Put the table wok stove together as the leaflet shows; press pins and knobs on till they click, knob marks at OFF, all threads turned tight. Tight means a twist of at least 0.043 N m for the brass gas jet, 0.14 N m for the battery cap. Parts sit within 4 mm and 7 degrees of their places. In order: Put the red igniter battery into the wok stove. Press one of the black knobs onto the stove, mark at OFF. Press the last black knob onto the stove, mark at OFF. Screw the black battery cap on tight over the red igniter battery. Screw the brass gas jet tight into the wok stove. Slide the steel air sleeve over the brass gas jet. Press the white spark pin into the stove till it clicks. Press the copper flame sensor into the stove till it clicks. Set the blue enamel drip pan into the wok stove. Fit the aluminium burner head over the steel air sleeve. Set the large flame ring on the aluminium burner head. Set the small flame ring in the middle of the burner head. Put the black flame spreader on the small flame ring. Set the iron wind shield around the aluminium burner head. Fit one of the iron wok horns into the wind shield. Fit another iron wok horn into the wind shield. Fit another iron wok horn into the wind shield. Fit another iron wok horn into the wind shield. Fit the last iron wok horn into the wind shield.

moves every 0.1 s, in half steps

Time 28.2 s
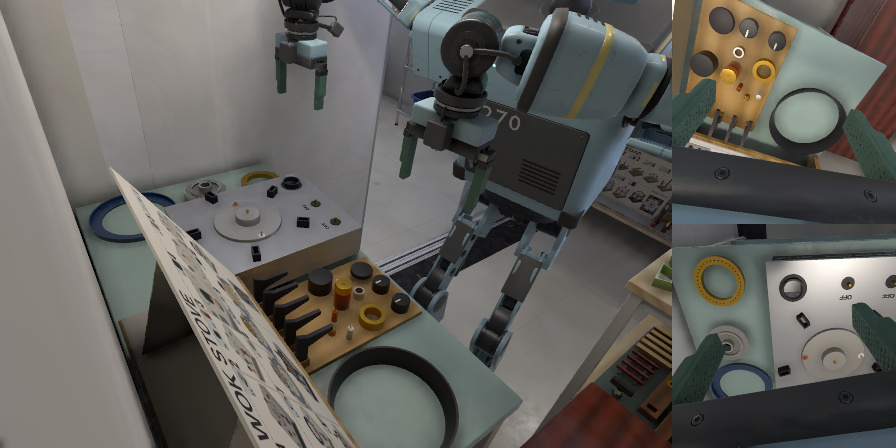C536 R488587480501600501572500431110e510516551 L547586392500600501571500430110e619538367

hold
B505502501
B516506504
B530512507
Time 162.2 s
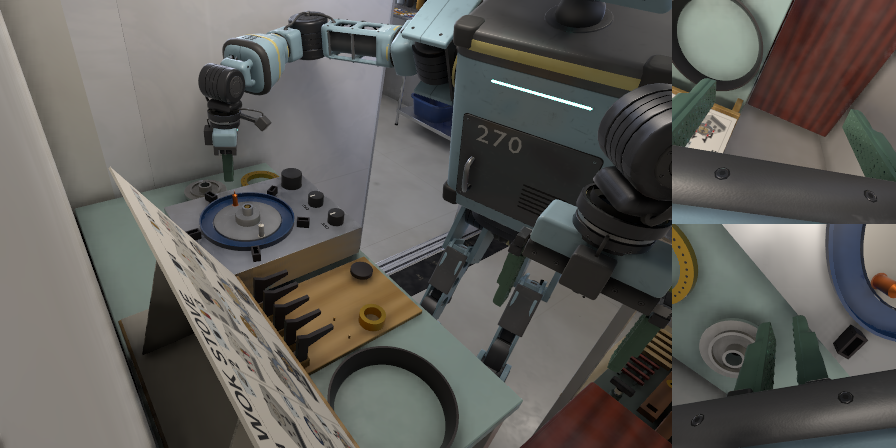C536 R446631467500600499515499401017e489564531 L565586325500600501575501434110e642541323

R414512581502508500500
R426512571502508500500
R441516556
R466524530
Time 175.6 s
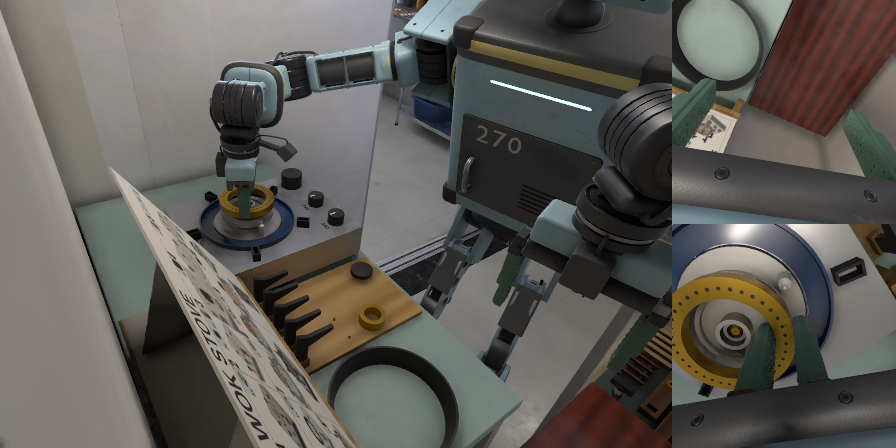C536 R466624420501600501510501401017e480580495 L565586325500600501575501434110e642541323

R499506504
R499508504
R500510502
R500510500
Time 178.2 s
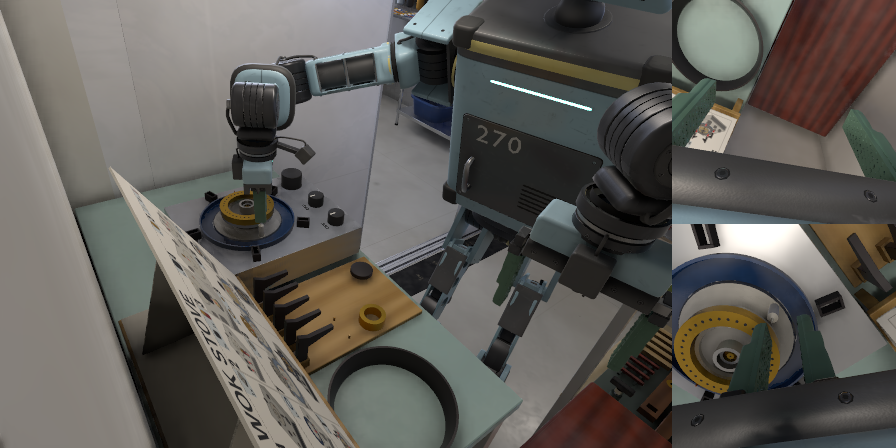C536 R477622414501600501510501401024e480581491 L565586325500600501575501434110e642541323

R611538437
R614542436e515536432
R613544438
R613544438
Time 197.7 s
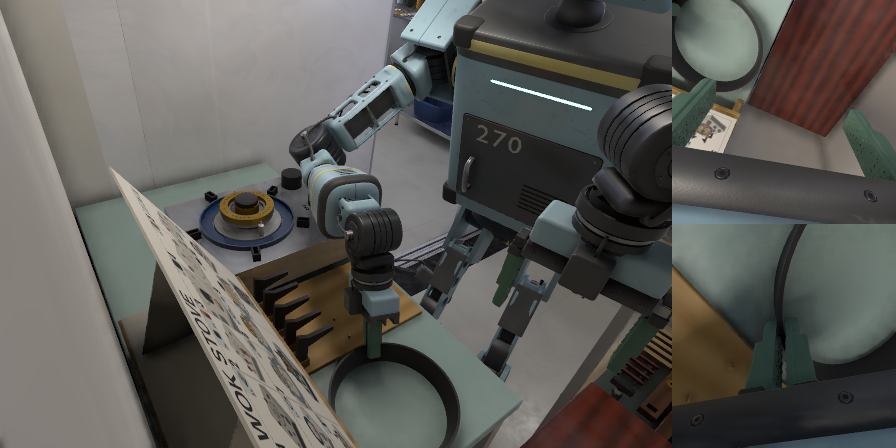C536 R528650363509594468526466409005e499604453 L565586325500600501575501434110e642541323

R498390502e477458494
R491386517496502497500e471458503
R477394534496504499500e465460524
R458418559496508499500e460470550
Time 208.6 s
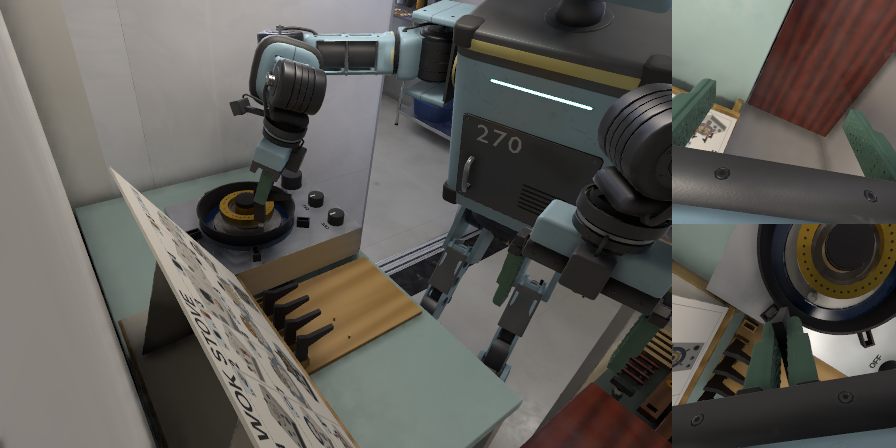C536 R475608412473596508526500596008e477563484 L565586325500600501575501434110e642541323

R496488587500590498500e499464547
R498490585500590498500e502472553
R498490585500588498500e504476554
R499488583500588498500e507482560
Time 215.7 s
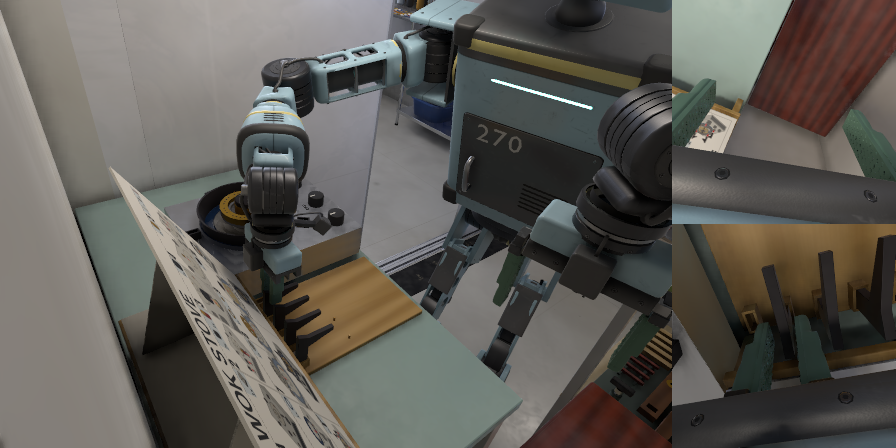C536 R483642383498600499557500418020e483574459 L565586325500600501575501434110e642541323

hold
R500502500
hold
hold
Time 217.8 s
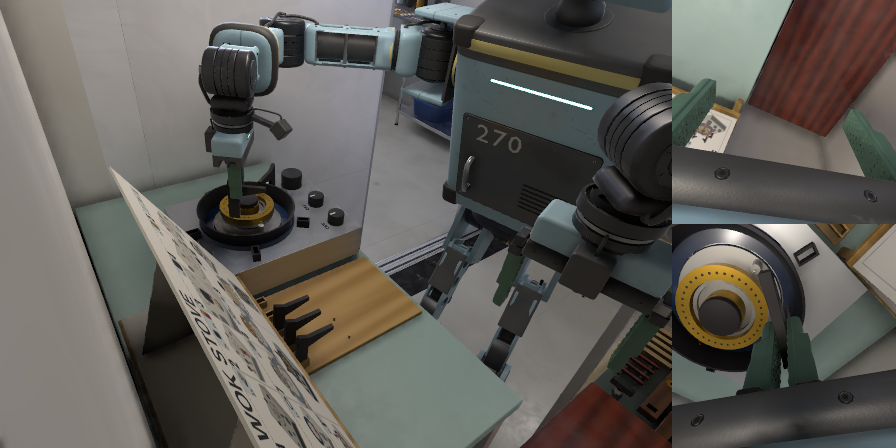C536 R463608416499600500493500400008e477558492 L565586325500600501575501434110e642541323

R433494607500562500500e510496585
R435496608500558498500
R435498606500554498500
R444514591500544500500
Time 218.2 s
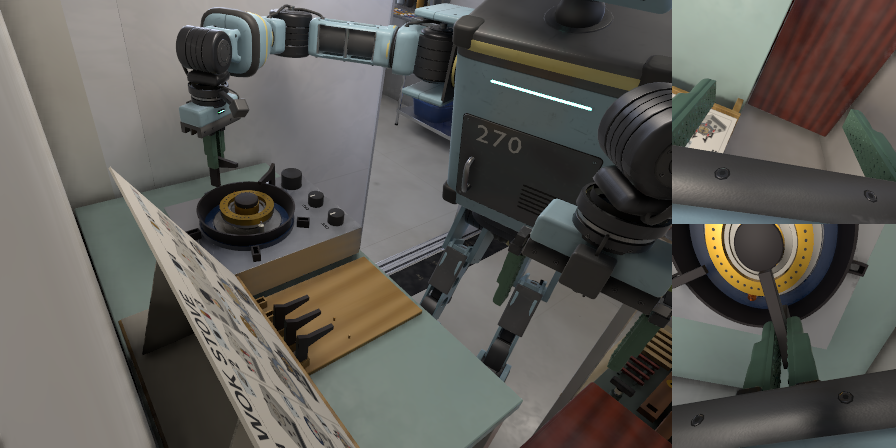C536 R448608440501600500450501413008e480558509 L565586325500600501575501434110e642541323

R462538562500526500500
R480550533
R492546511
R498530502
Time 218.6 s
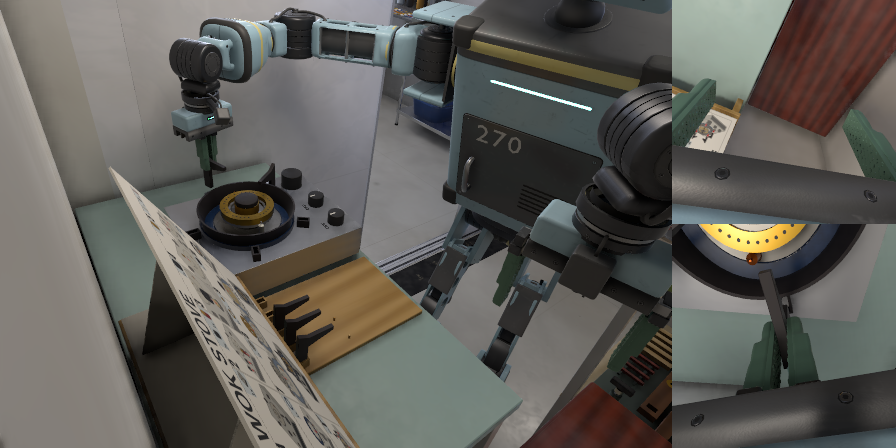C536 R442617449501600500440501420008e481561515 L565586325500600501575501434110e642541323

R500514498
hold
hold
hold
R502500500500502500500
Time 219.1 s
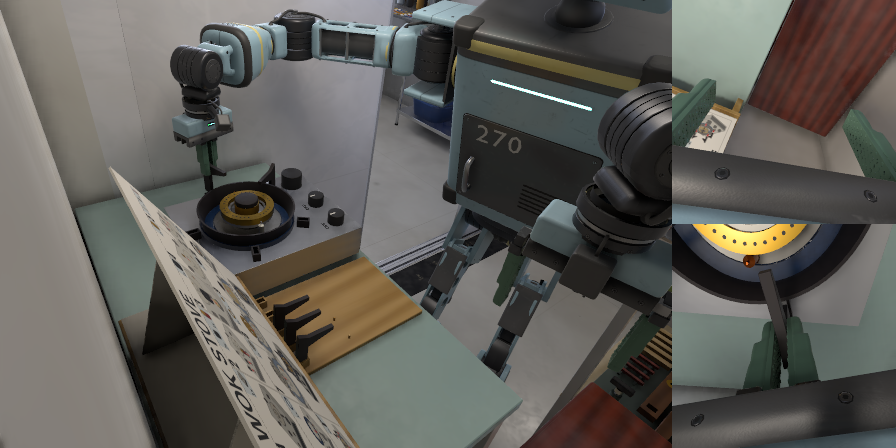C536 R442619448501600500440501420008e481561515 L565586325500600501575501434110e642541323

R502504500
R502508500
R502510500
R502510500
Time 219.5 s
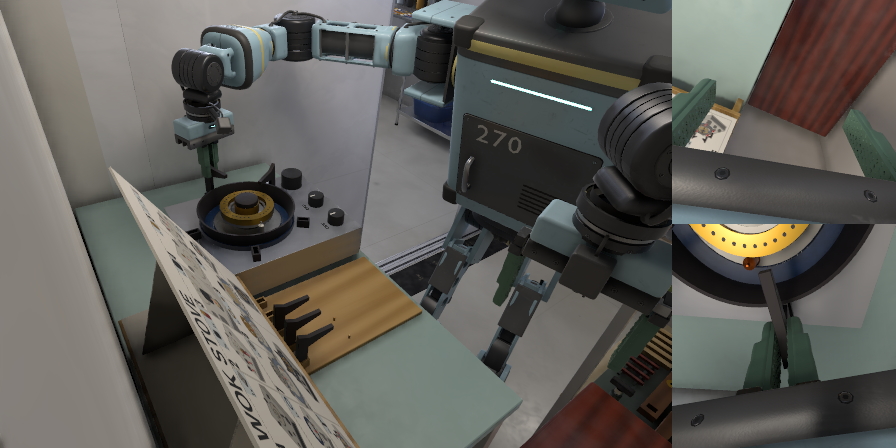C536 R443620449501600500440501420008e481562515 L565586325500600501575501434110e642541323

R500510502
R500510500
R500510500
R500510500
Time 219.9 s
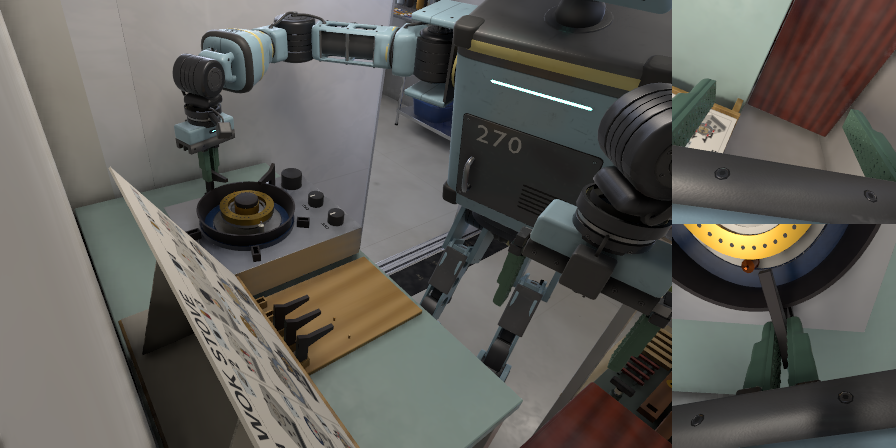C536 R443623449501600500440501420008e482562515 L565586325500600501575501434110e642541323

R500510500
R500512500
R500512502
R500508502
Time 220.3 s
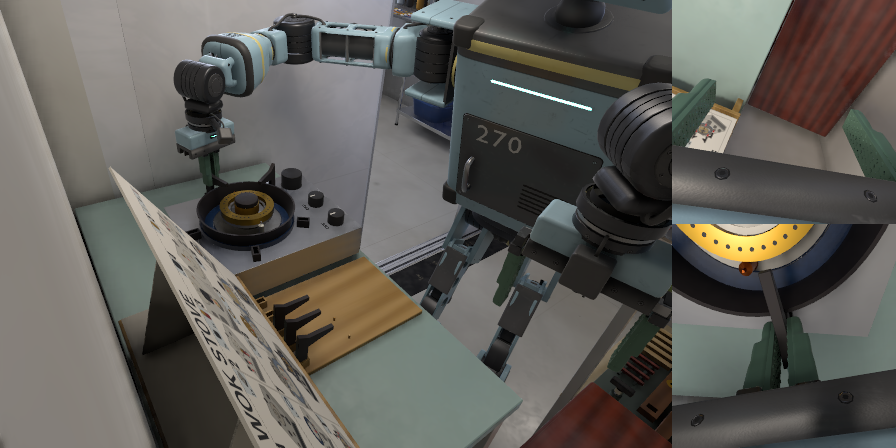C536 R443625449501600500440500420008e481563515 L565586325500600501575501434110e642541323

R500506502
hold
hold
R500500500
hold
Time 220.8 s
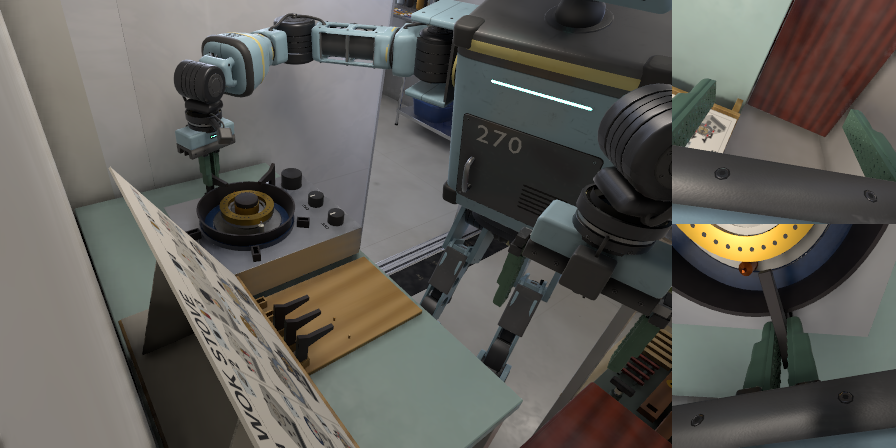C536 R443625449501600500440500420008e482563515 L565586325500600501575501434110e642541323

hold
hold
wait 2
R500500502500500500512
hold
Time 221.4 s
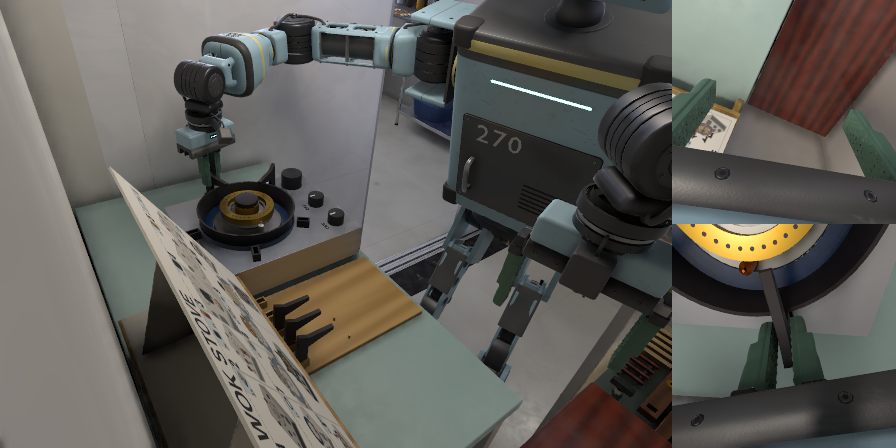C536 R443625449500600500440500420019e482563515 L565586325500600501575501434110e642541323

hold
hold
R500486498
R500460498
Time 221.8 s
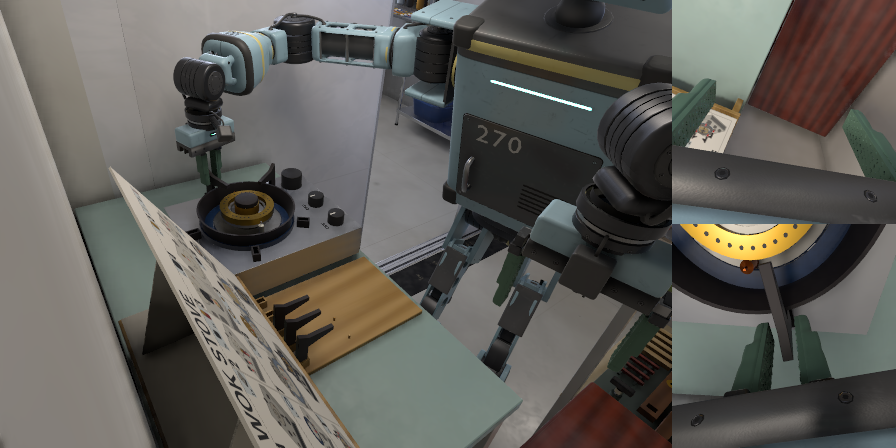C536 R443623449500600500440500420020e482563515 L565586325500600501575501434110e642541323

R509450483500498500500
R529462457500492500500
R547482425502478500500
R559500403502458502500
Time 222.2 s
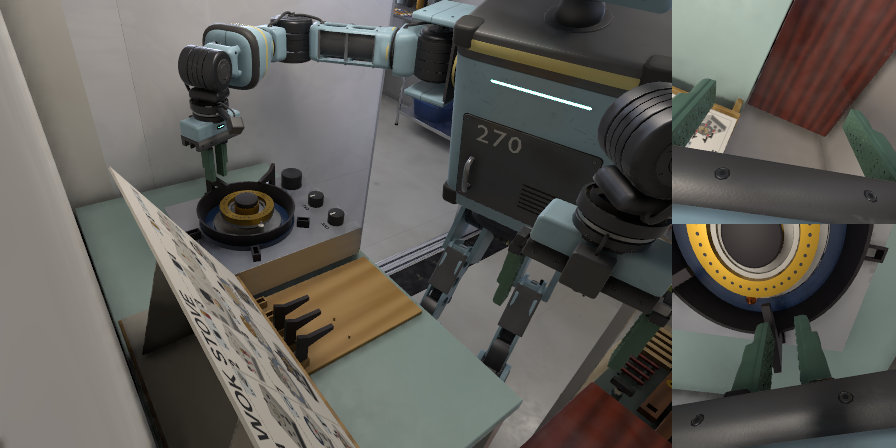C536 R450616437500600501450500413020e480562510 L565586325500600501575501434110e642541323

R565512392502444502500e482504421
R567514391502438500500e485504416
R570514389500436500500e491508409
R570516389500436500500e495510406
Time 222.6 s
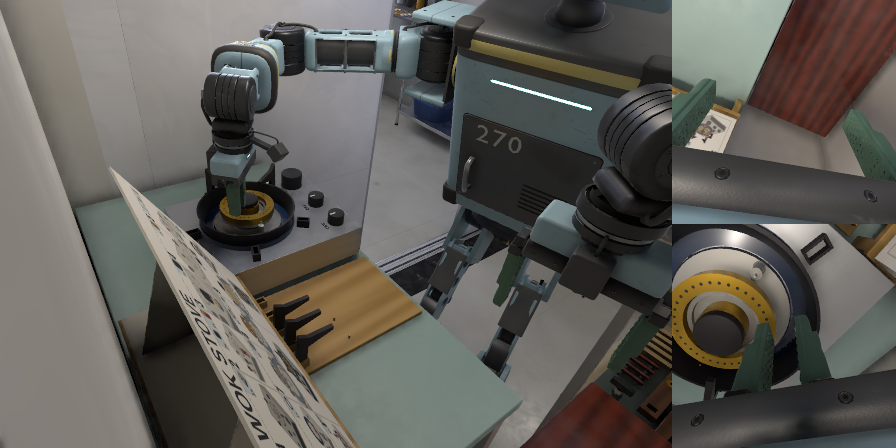C536 R465619413499600501495501400020e477563491 L565586325500600501575501434110e642541323

R568514389500438502500e502508401
R567516391500438502500e509510398
R568512389498440502500e518508395
R567518391500442500500e524510393
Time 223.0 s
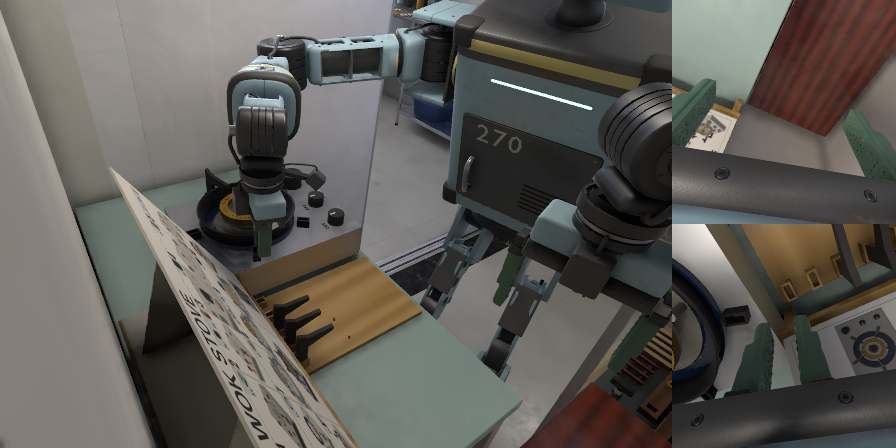C536 R481622388498600500541501409020e479565469 L565586325500600501575501434110e642541323

R559524403500452500500e528512406
R546536427500472502500e527518430
R527538456498490502500e520518459
R511540484
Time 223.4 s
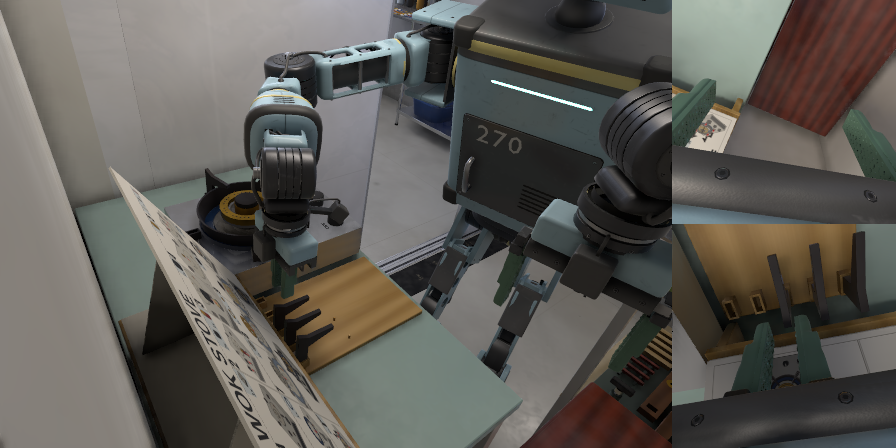C536 R489630375497600500557501418020e485568452 L565586325500600501575501434110e642541323

R500530498
R500514502
hold
hold
hold
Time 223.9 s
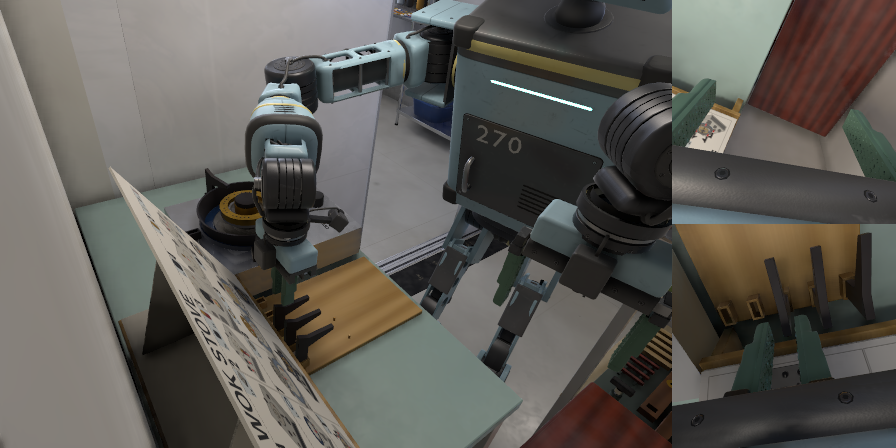C536 R489633375497600499557501418020e485570452 L565586325500600501575501434110e642541323

R500506500500498500500
R500516500
R500532500
R500544500
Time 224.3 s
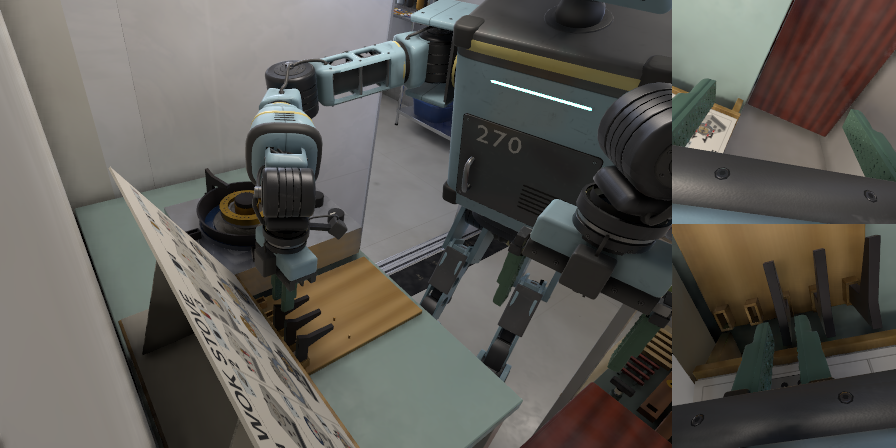C536 R489638375497600499558501418020e485572452 L565586325500600501575501434110e642541323

R498544500
R498532500
R500518500
hold
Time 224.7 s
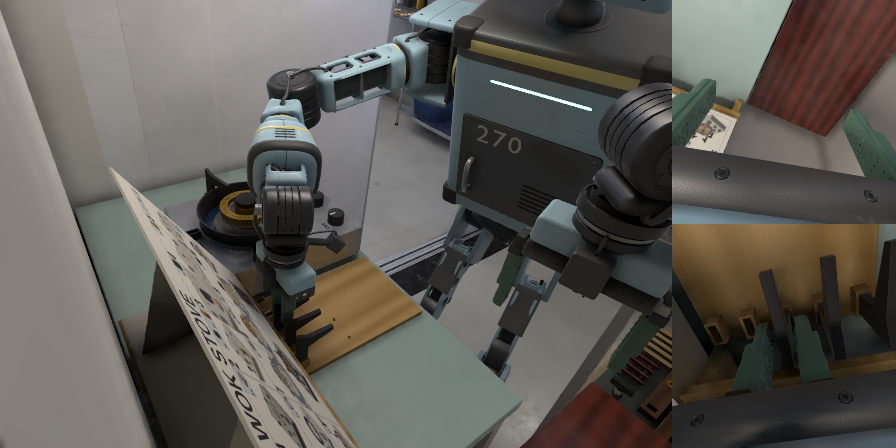C536 R489644375498600499558501418020e486576451 L565586325500600501575501434110e642541323

hold
hold
R500500500500500498480
hold
hold
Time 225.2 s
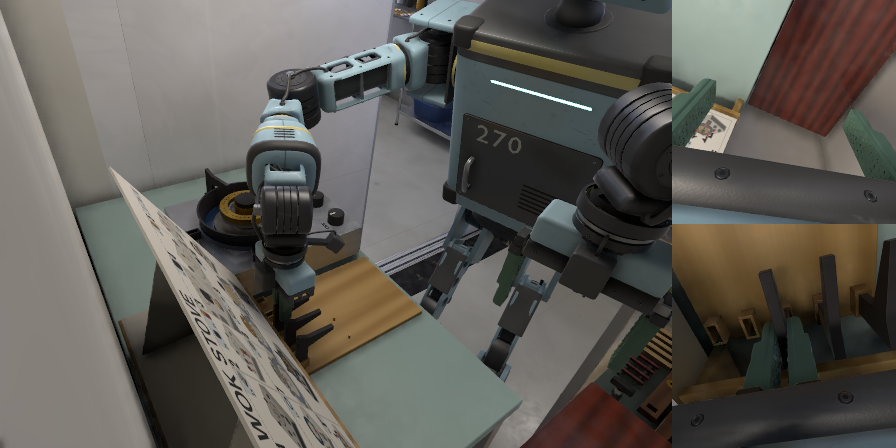C536 R489644375498600499558500418008e486576451 L565586325500600501575501434110e642541323

hold
R500486500
R500462500
R500432502e491462506
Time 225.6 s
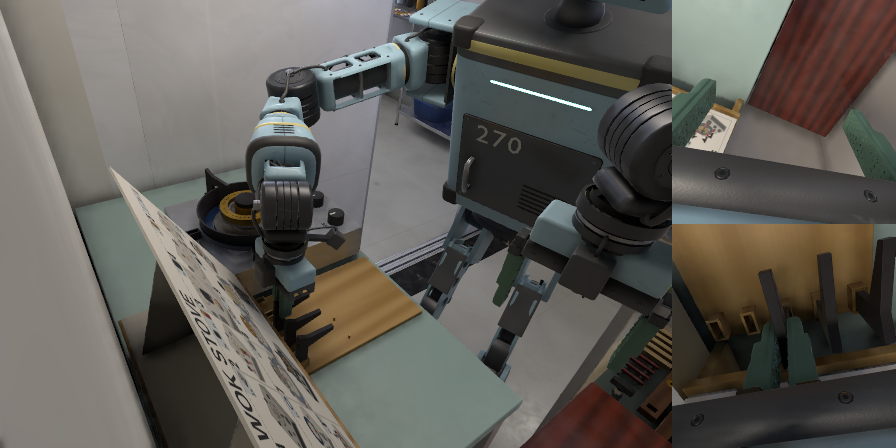C536 R489640375498600499558500418008e486575452 L565586325500600501575501434110e642541323

R498410502e489452506
R483402515e485452517
R458406539e478456541
R429422562500500498500e476462565
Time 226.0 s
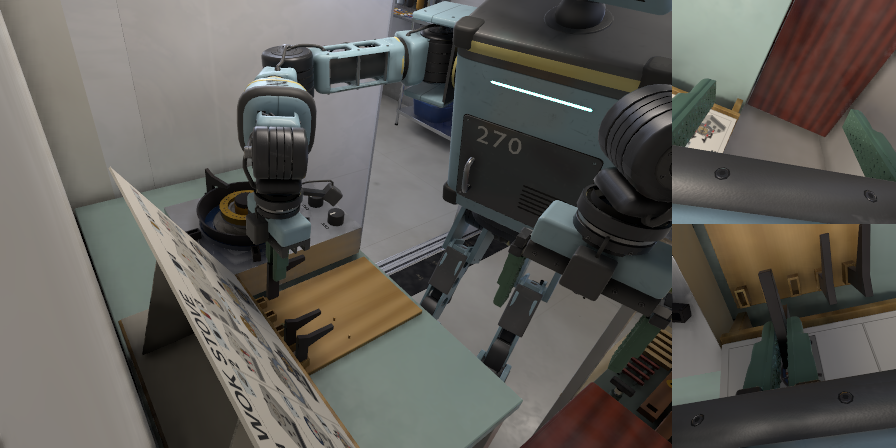C536 R485620379498600499558500418008e482564456 L565586325500600501575501434110e642541323

R410454581e476478575
R400478587500500498500e479488578
R400488589502500498500e484494574
R398486589502500498500e489492567
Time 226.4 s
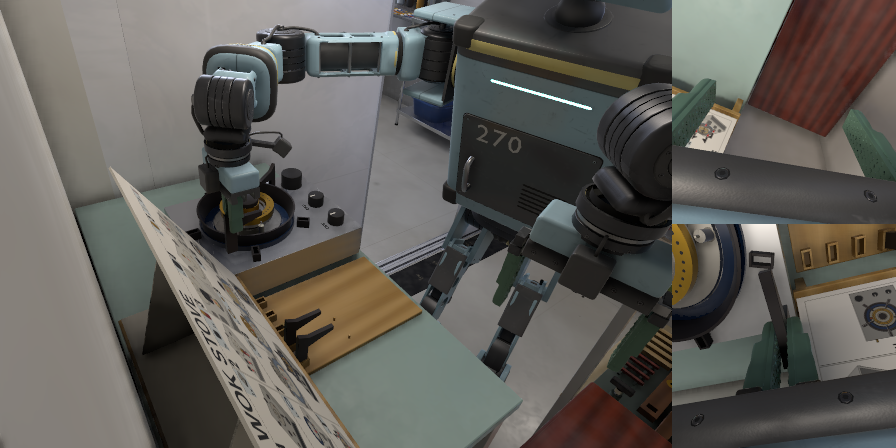C536 R463613397500600499558500418008e478561473 L565586325500600501575501434110e642541323

R399492591e493494560
R410500581500500498500e497498548
R432518560e498506530
R457532537
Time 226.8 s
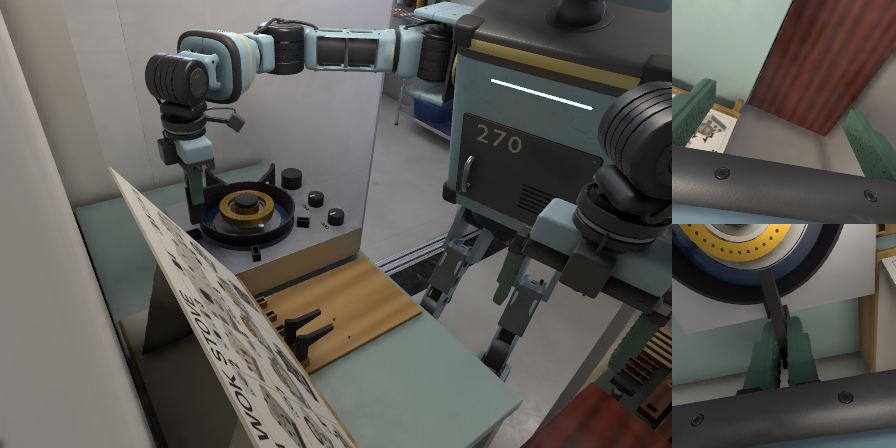C536 R444614414502600500558499419008e477561484 L565586325500600501575501434110e642541323

R481536515
R498526502
hold
hold
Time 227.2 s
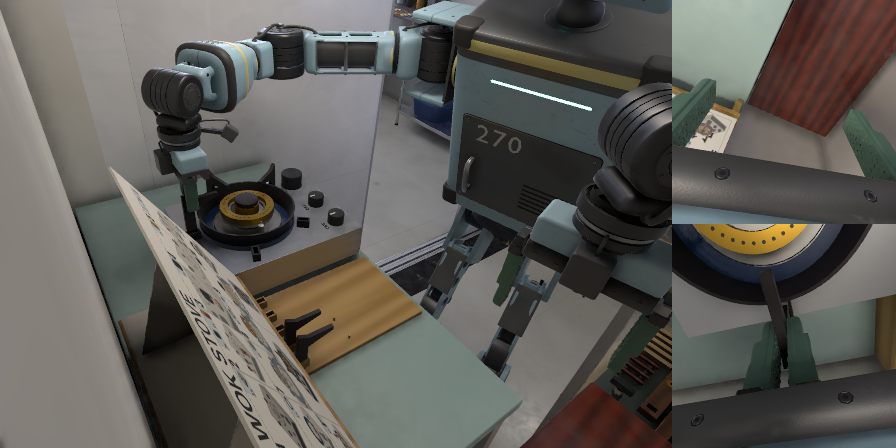C536 R442619416501600500558499418008e477563484 L565586325500600501575501434110e642541323

hold
R500502500
R502504500502500502500
R502506500
R500508500
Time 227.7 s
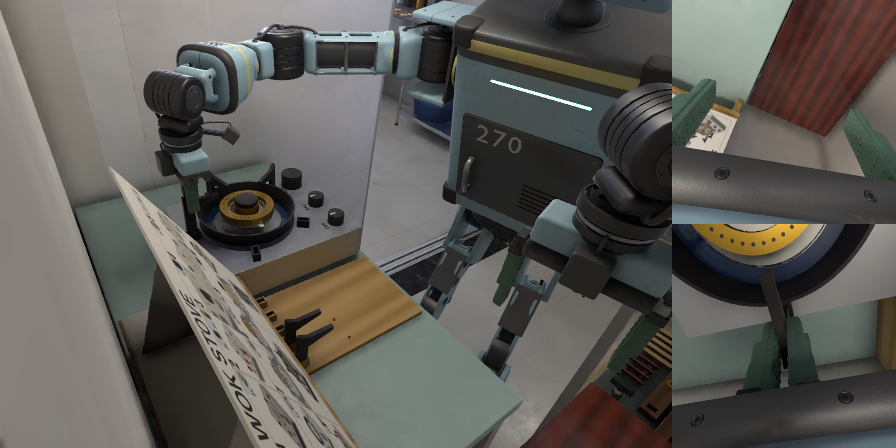C536 R442620416500600501558501419008e477563484 L565586325500600501575501434110e642541323

R500510500
R500512500
R500512500
R500512500
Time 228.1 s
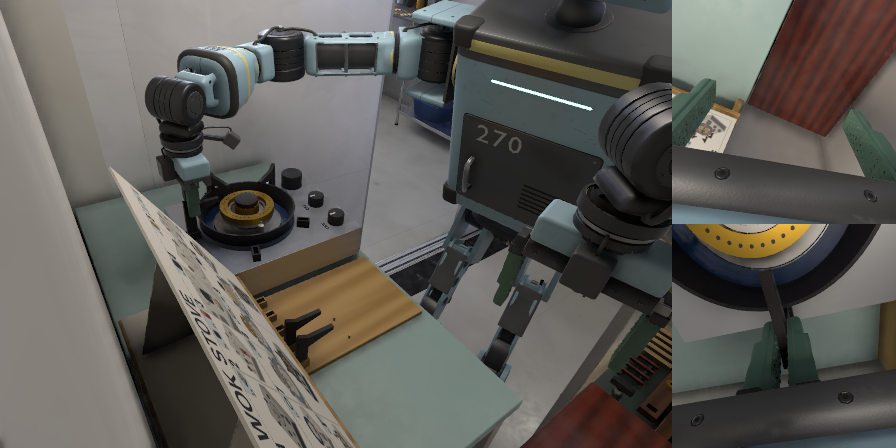C536 R442623416500600501558500418008e477564484 L565586325500600501575501434110e642541323

R500510500
R500510500
R500510500
R500510500
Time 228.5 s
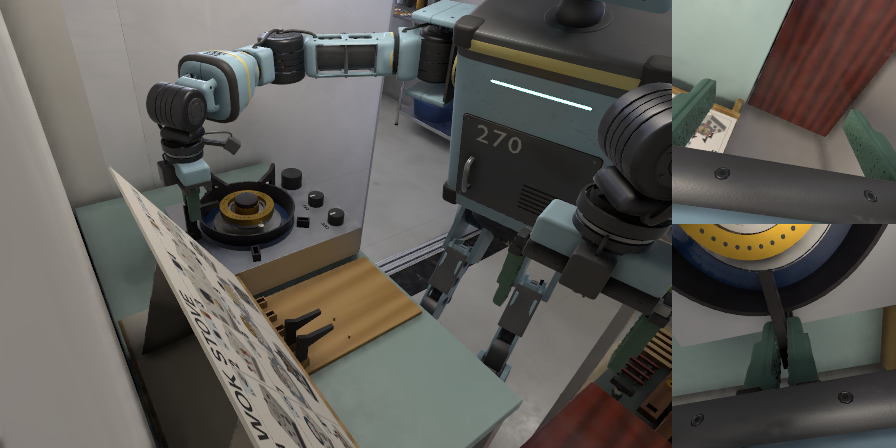C536 R442625416500600501558500418008e477565484 L565586325500600501575501434110e642541323

R500508500
hold
R498500500
hold
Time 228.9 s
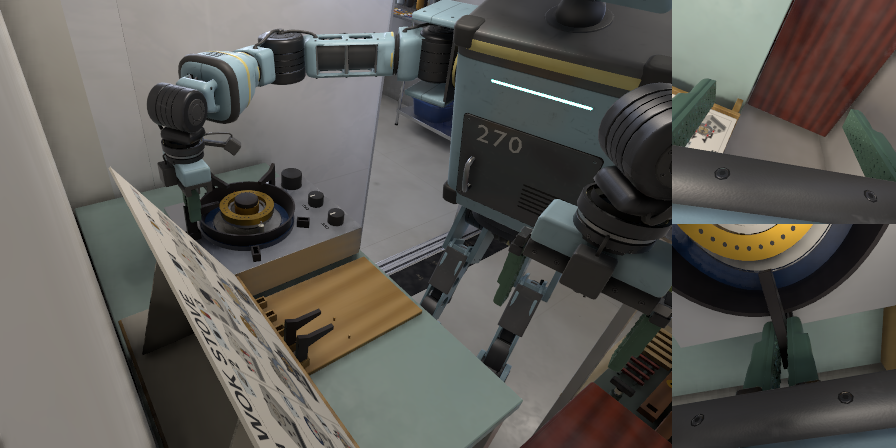C536 R442625416500600501558501418008e477566484 L565586325500600501575501434110e642541323

hold
R500500500
hold
hold
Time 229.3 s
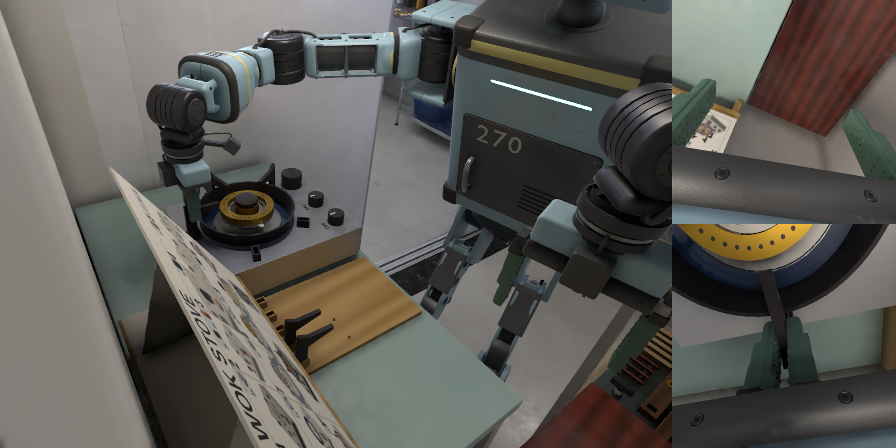C536 R442625416500600501558501418008e477566484 L565586325500600501575501434110e642541323

R500500500500500500512
hold
hold
hold
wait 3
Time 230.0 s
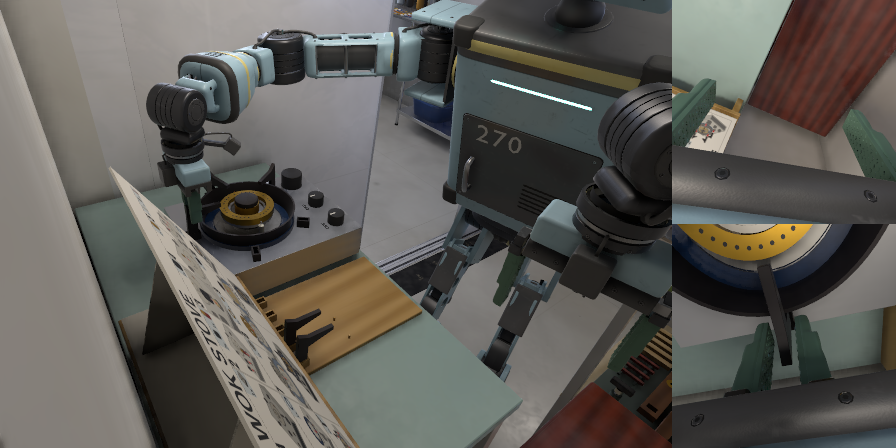C536 R442625416500600501558501418020e477565484 L565586325500600501575501434110e642541323

R500480500
R502454498
R520450481
R544468459
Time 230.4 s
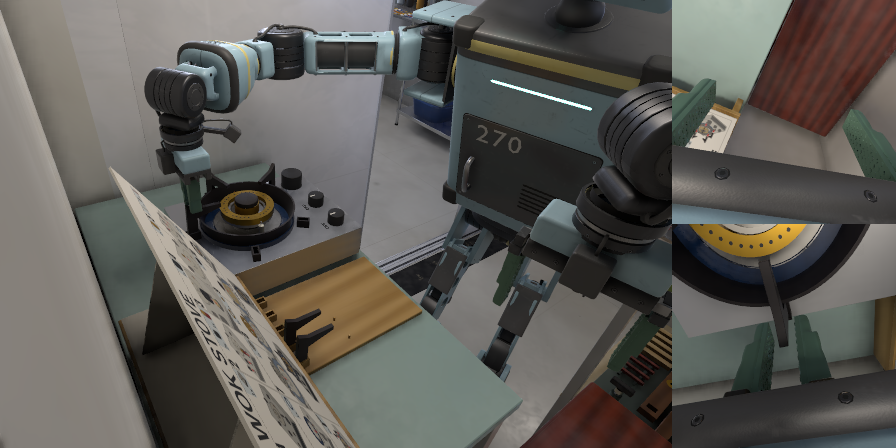C536 R444618415500600501558501418020e477563484 L565586325500600501575501434110e642541323

R567490433
R585506418e506502448
R594516412500500502500e507504440
R592516409498502502500e513508433
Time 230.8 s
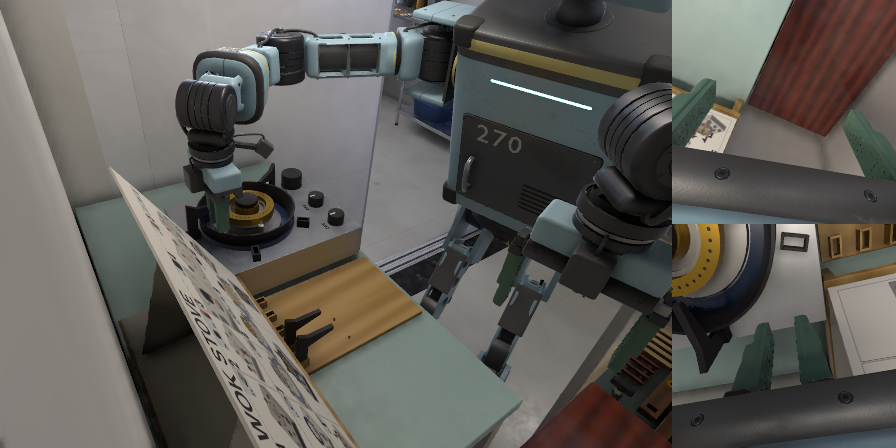C536 R461618398499600501558501418020e478563473 L565586325500600501575501434110e642541323

R594518412498502502500e517512430
R592516411e523508423
R594522412e528512418
R590520413498500502500e534512417
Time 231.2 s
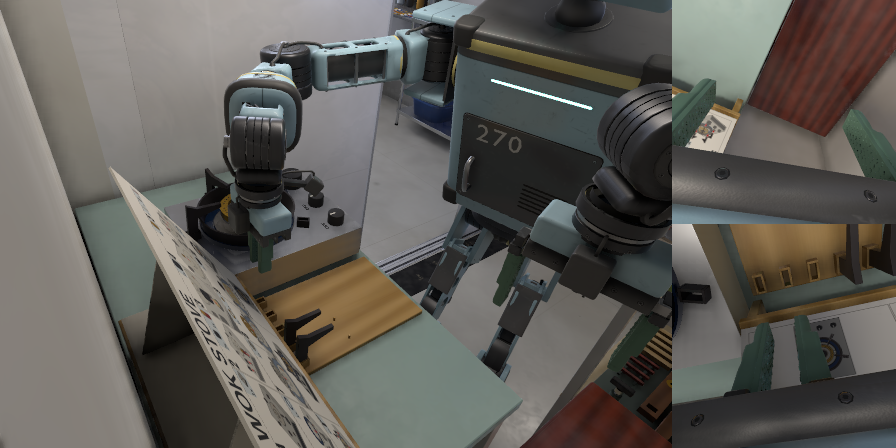C536 R482622379499600500557501418020e483566456 L565586325500600501575501434110e642541323

R574528429
R554538449
R529544475
R508536491
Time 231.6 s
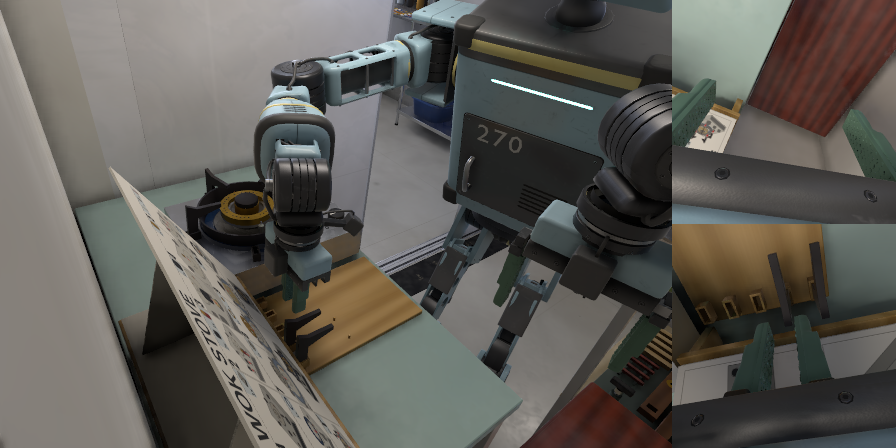C536 R494630367498600499557501418020e489570444 L565586325500600501575501434110e642541323

R500524500
R500510500
hold
hold
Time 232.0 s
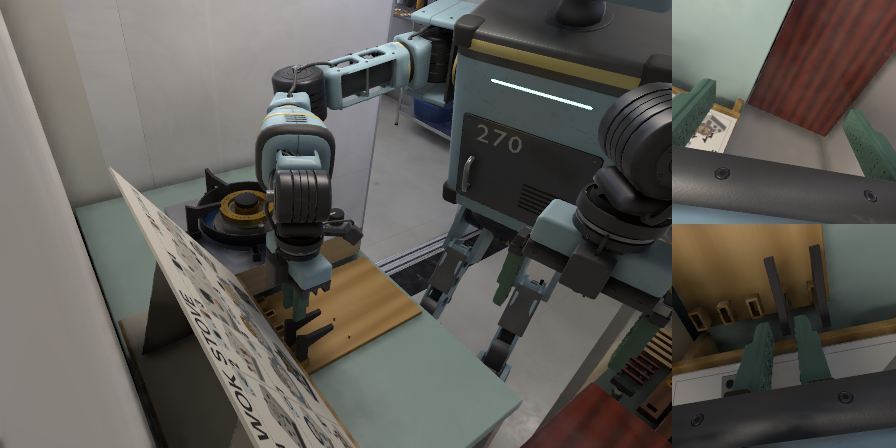C536 R495633367498600499557500418020e490572444 L565586325500600501575501434110e642541323

R500508502
R500518502
R500534502500498500500
R500544500
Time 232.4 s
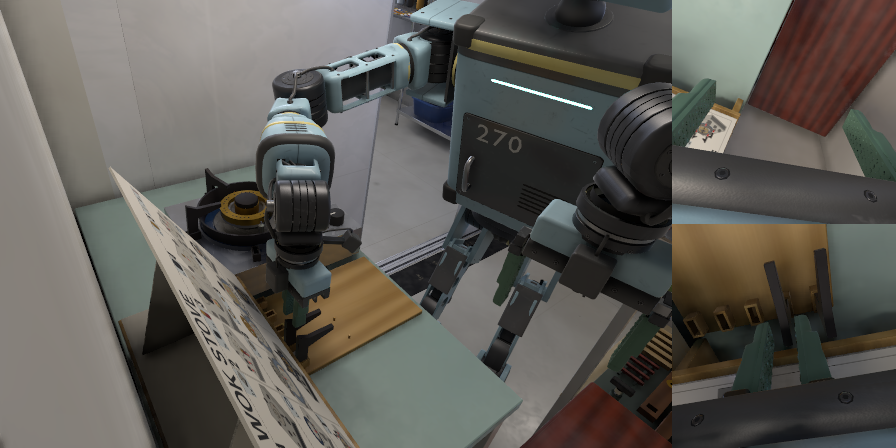C536 R495638367498600499558500418020e490574444 L565586325500600501575501434110e642541323

R500542500
R500532500
R500516500
R500506500
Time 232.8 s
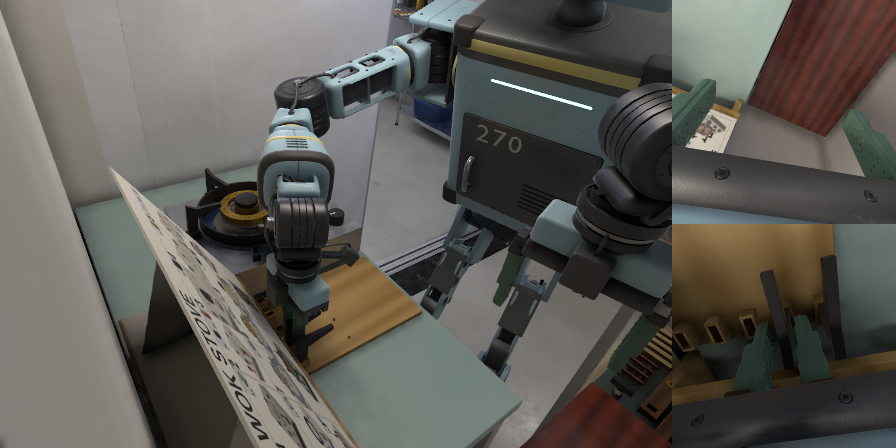C536 R495644367498600499558500418020e491577444 L565586325500600501575501434110e642541323

hold
hold
R500500500500500500480
hold
hold
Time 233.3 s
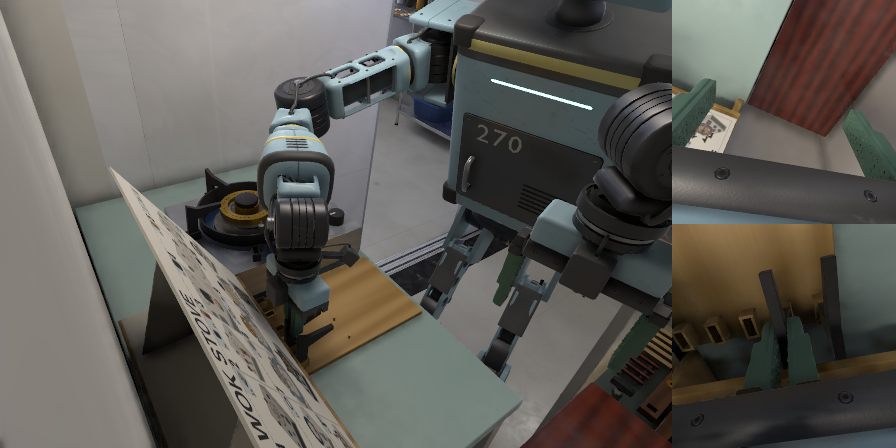C536 R495644367498600499558500418008e491577444 L565586325500600501575501434110e642541323

hold
R500496500
R500474500e494480499
R499450504500498500500
R499442526500488500500
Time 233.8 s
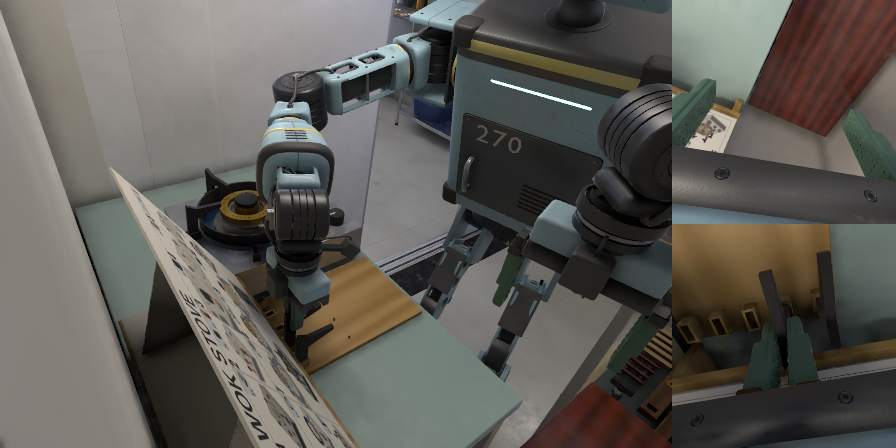C536 R495639367498600499558500419008e490574445 L565586325500600501575501434110e642541323

R499446551500472500500
R498456563500446500500
R500466565502424498500
R500472565502416498500e474478562
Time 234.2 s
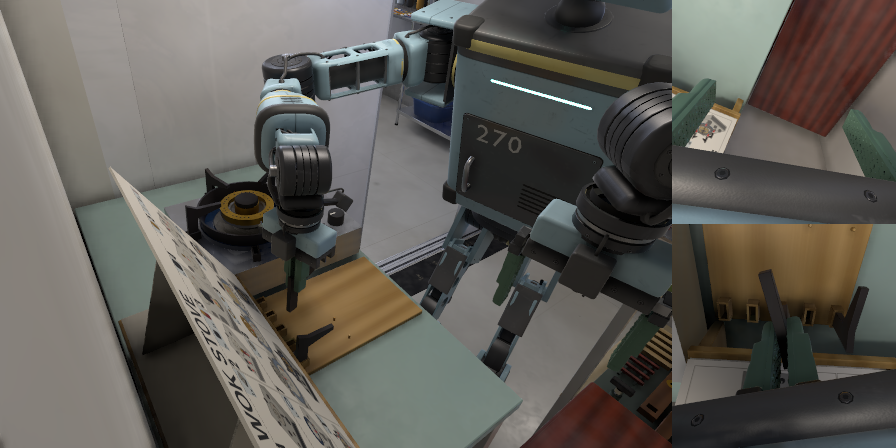C536 R494630378498600498580500440008e483570457 L565586325500600501575501434110e642541323

R500474565502414500500e476478563
R498476567502412500500e480482561
R498476565502414498500e485484560
R498474565502414498500e489484561
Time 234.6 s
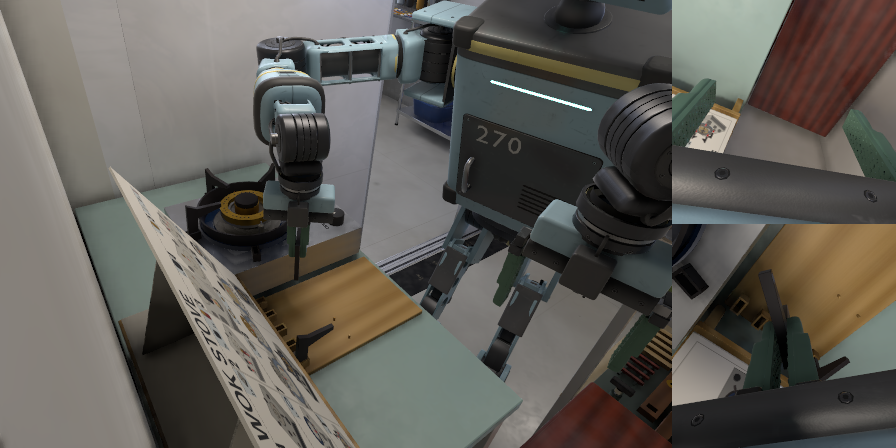C536 R494623394500600498600500509008e478565471 L565586325500600501575501434110e642541323

R500476565502414500500e491486561
R500476565502414500500e493486562
R500476565502414500500e497486560
R498474565502414500500e499486561
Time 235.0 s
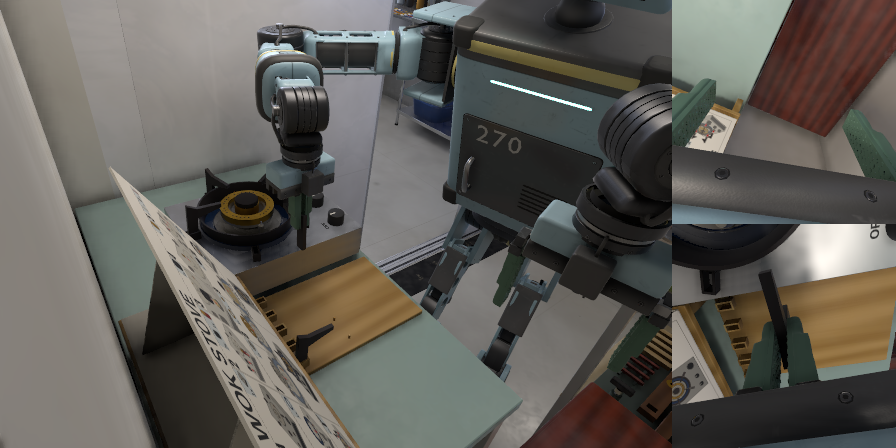C536 R494618409501600499573500568008e477562485 L565586325500600501575501434110e642541323

R498476567502414500500e501486561
R499478569502414500500
R497478569502418500500
R498494565502440500500
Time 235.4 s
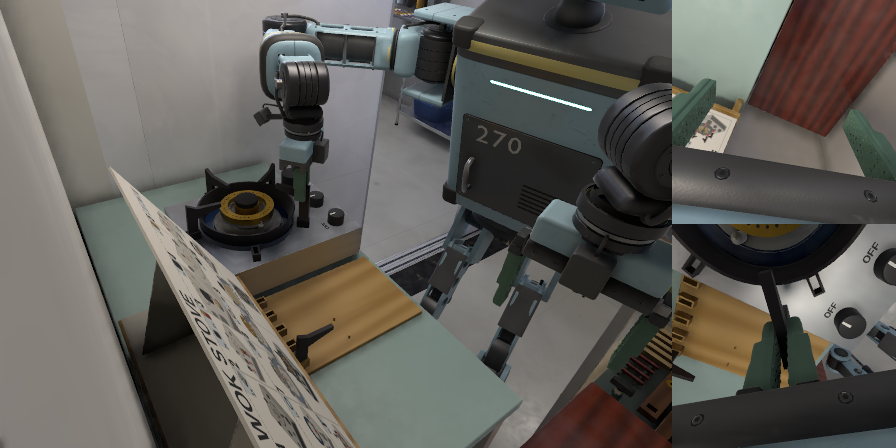C536 R493613424501600501518499598008e477560499 L565586325500600501575501434110e642541323

R498512557502464500500
R498524532500484500500
R500530510
R500520500
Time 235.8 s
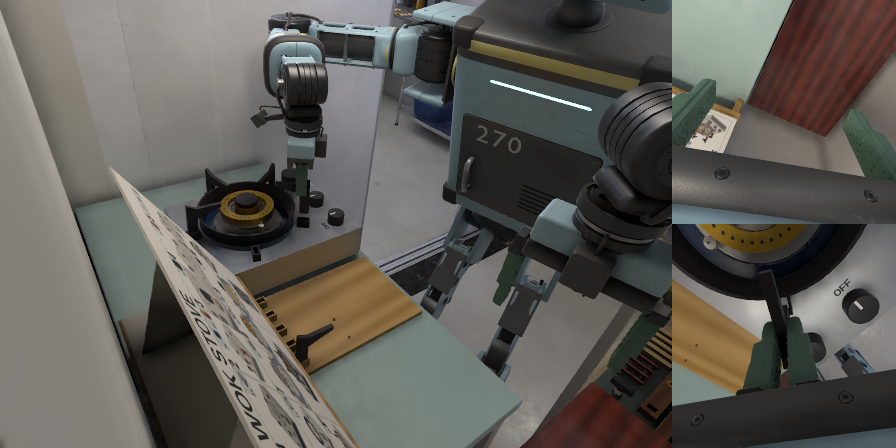C536 R493617432501600501501499600008e479561507 L565586325500600501575501434110e642541323

hold
R500500500500500500500
hold
hold
R498504500
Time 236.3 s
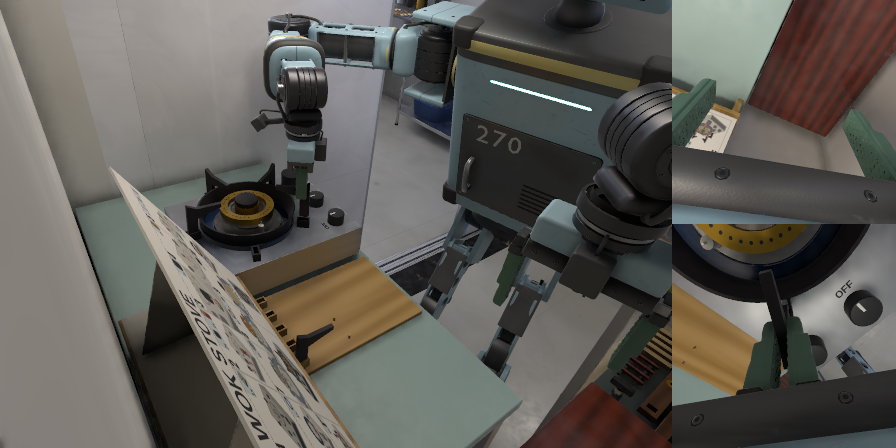C536 R493618432501600501501499600008e479562507 L565586325500600501575501434110e642541323

R498508502500498500500
R500510502
R500510500
R500510500
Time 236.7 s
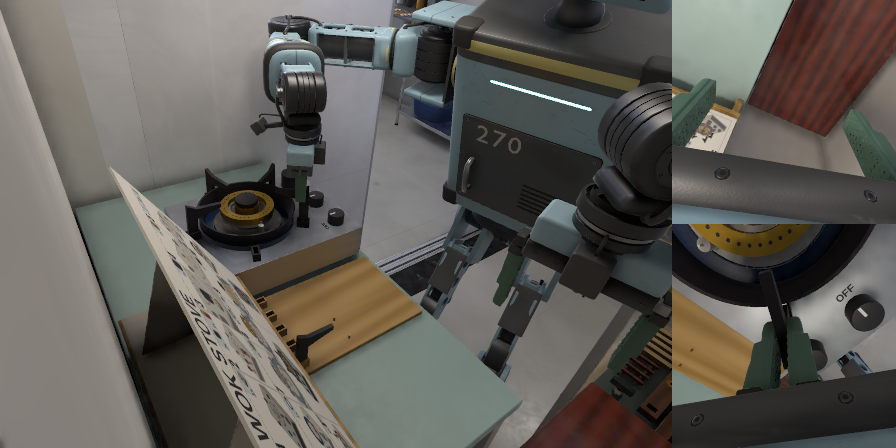C536 R492621432501600501500499600008e479562507 L565586325500600501575501434110e642541323

R500510500
R500512500
R500512500
R500510500502500500500
